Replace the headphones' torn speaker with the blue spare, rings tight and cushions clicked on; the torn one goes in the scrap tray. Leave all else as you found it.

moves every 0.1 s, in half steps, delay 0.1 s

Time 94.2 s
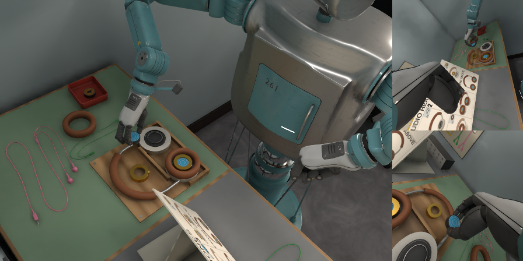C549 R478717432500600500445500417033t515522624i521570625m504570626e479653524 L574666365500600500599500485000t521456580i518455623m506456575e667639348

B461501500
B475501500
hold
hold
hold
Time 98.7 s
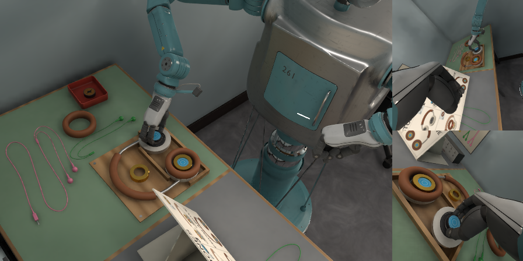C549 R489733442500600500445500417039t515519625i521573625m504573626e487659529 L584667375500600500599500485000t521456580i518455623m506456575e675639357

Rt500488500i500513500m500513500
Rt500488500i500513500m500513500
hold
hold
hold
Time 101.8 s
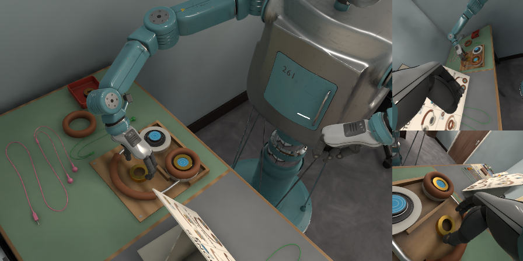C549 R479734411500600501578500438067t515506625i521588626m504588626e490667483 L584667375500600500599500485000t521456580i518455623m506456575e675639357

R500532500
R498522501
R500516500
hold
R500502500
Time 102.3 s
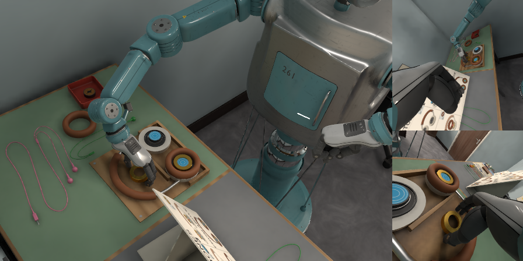C549 R479739411500600500578500438067t515506625i521588626m504588626e492670481 L584667375500600500599500485000t521456580i518455623m506456575e675639357

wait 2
Rt500504500i500496500m500495500
hold
Rt500504500i500496500m500495500
Rt500504500i500495500m500494500
Rt500504500m500494500
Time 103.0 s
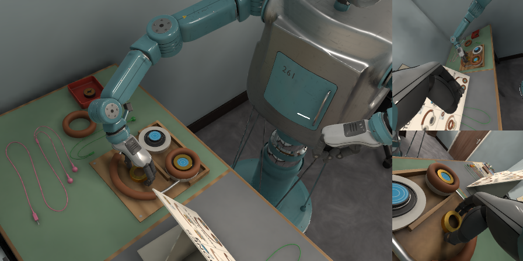C549 R479739411500600500578500437059t515509625i521584626m504583626e492670481 L584667375500600500599500485000t521456580i518455623m506456575e675639357

Rt500504500i500495500m500494500
Rt500504500i500495500m500494500
Rt500499500i500499500m500494500
Rt500506499i500497499m500498499
Rt501515498i500493499m500497498
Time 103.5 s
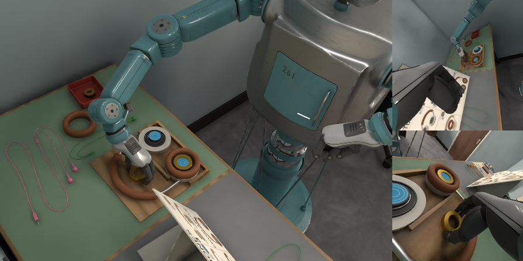C549 R479739411500600500578500437052t515511625i521579625m504576626e492670481 L584667375500600500599500485000t521456580i518455623m506456575e675639357

Rt501523497i499488498m501495498
Rt501520497
R500492500t501521497i499486498m501491498
R500478500m500491498
R500460500500498500500e488472513
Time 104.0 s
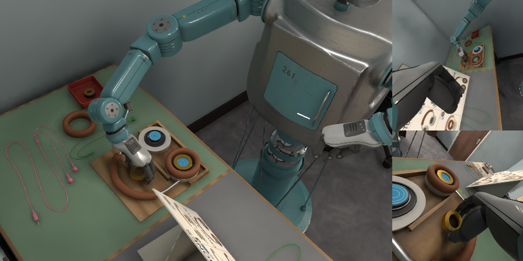C549 R479737411500600500578500437048t515514624i521578625m504576625e492669482 L584667375500600500599500485000t521456580i518455623m506456575e675639357

R501440502e483462515
R503438510500486500500
R507452523500468500500
R512472537500446500500
R516488550500428500500
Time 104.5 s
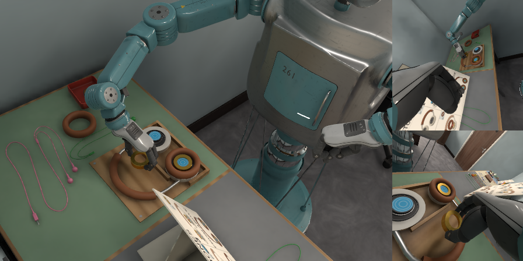C549 R480725416499600500590501457048t515514624i521578625m504576625e489662483 L584667375500600500599500485000t521456580i518455623m506456575e675639357

R517498556502420499500
R519500560502416499500e503492487
R519500560502414499500e500488496
R519500560502414499500e497488504
R518502558502418499500e495490512
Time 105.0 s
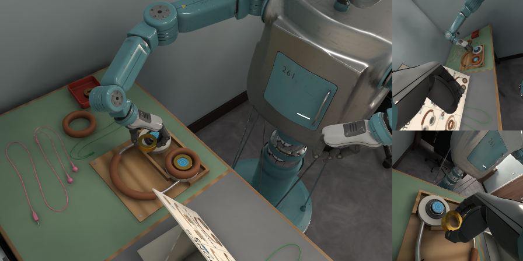C549 R485724431500600500595501531048t515514624i521578625m504576625e489660482 L584667375500600500599500485000t521456580i518455623m506456575e675639357

R517502556500420500500e491490518
R515506546500434500500
R511514530502456499500
R506514517502476499500
R504508507502490499500
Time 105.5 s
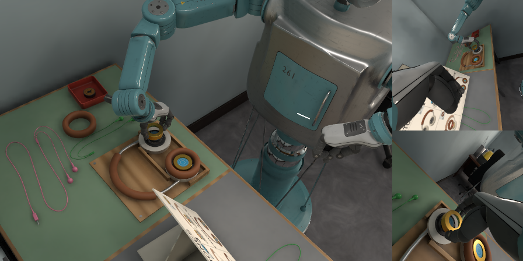C549 R489726441500600500569500572048t515514624i521578625m504576625e488659486 L584666375500600500599500485000t521456580i518455623m506456575e675639357

hold
hold
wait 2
R500510500
R502516499
R502518499
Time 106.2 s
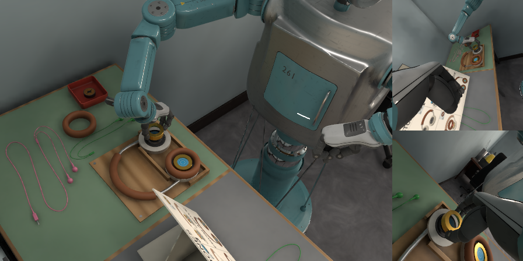C549 R489727442500600500567500574048t515514624i521578625m504576625e488660486 L584666375500600500599500485000t521456580i518455623m506456575e675639357

R500512500
R500510500
R500510500
R500512500
R500512500
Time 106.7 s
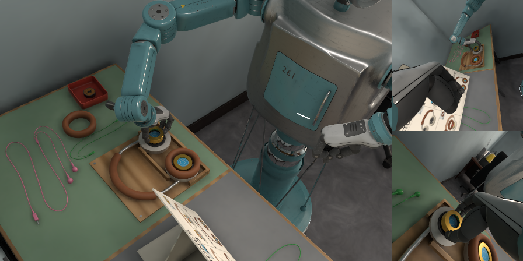C549 R489731442500600500568500574048t515514624i521578625m504576625e488662485 L584666375500600500599500485000t521456580i518455623m506456575e675639357

hold
hold
hold
R499500498498524501500
R499502498498550501500
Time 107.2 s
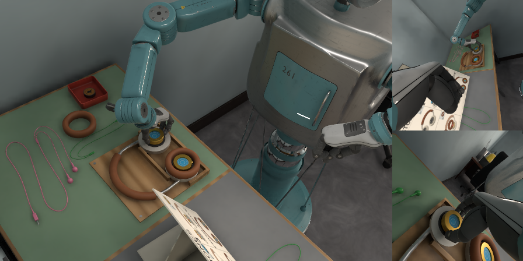C549 R489733442500600500569500573048t515514624i521578625m504576625e488663486 L584667375500600500599500485000t521456580i518455623m506456575e675639357

R500502500500578500500e488502542
R499502498500600500500
R499502498500612500500
R500502500500612500500e488498596
R500502500500612500500
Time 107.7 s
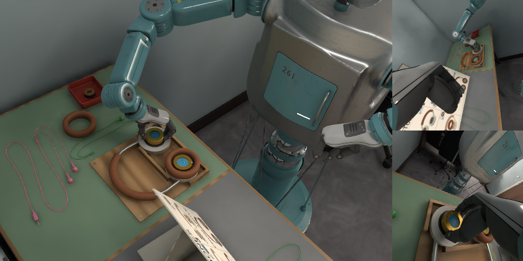C549 R489733441499600500600501510048t515514624i521578625m504576625e486664498 L584667375500600500599500485000t521456580i518455623m506456575e675640357

R500502500498612501500
R498502501498614501500e504484601
R498502501497610499500
R500502500499594498500
R500502500500578500500
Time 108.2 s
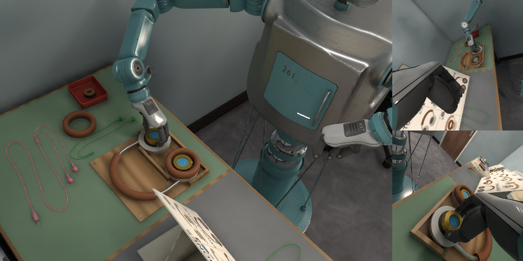C549 R488733441500600500553501415048t514513624i521578625m504576625e486659527 L584666375500600500599500485000t521456580i518455623m506456575e675639357

R500502500500570500500
R500502500500568500500
R502502499500566500500
R502502499500566500500
R502502499500570500500
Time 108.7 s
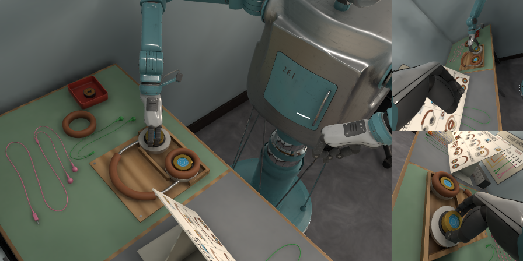C549 R488733441500600501499501400048t513513624i521577625m504575625e488658532 L584667375500600500599500485000t521456580i518455623m506456575e675639357

R500502500500580500500t505521497m501493499
R499502498500590500500
R499502498500600500500
R499502498500608500500e493542428
R501502497501612502500
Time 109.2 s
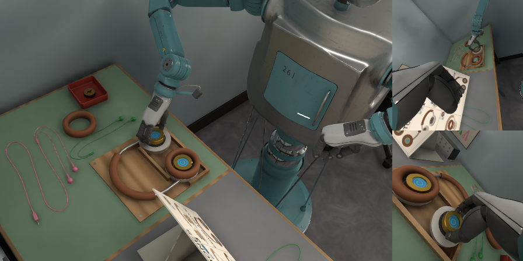C549 R488733442501600500431501428048t513513624i521577625m504576625e488665529 L584666375500600500599500485000t521456580i518455623m506456575e675639357

R501502497501614502500
R502502499501614502500e511548398
R504502498503612501500t506522496e516538402
R503500496503578501500
hold
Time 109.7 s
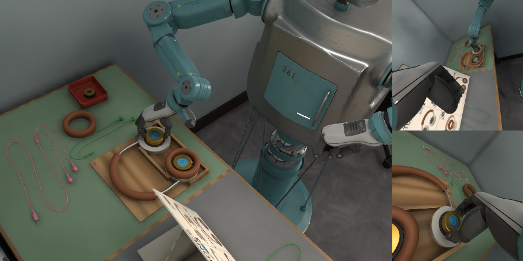C549 R488733442500600499404500528048t513514624i521577625m504576626e490677503 L584666375500600500599500485000t521456580i518455623m506456575e675639357

hold
hold
Rt505518497i499489498m500493498
Rt502507499i500495499m500497499
Rt500499500i500501500m500501500
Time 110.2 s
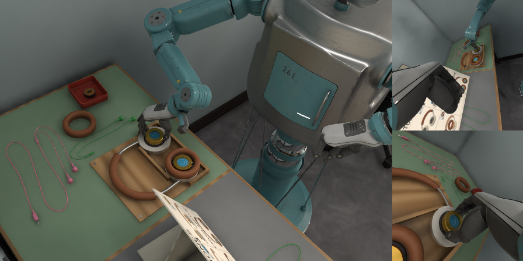C549 R489733442500600500406500534049t514514624i521578625m503576626e490678502 L584666375500600500599500485000t521456580i518455623m506456575e675639357

Rt500499500
R501500497t500498500i500502500m501502500
Rt501498500i500502500m501502500
R500502500502502499500t501496500i500504500m500504500
Rt501493500i500508500m500511499
Rt501495500i500506500m500509499
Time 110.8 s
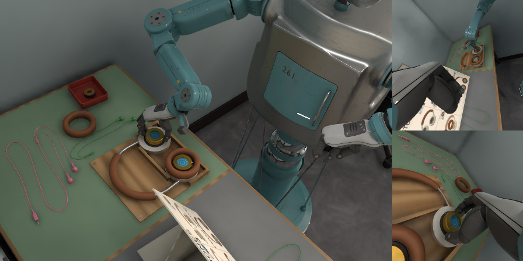C549 R489733442500600500406500535056t514510624i521582625m504580626e490678502 L584666375500600500599500485000t521456580i518455623m506456575e675639357

Rm500505499
R500500500500498500500
R500500500500480500500m500499500
R500500500500458500500e489478530
R500500500500428500500
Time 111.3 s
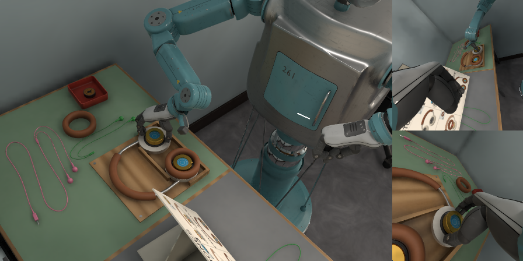C549 R489733442500600500405500530068t514505624i521587625m504588625e490678503 L584667375500600500599500485000t521456580i518455623m506456575e675639357

R500498500500404500500
R501500502500390500500
R501500502500388500500e495450597
R500500500499386498500
R500500500501388497500
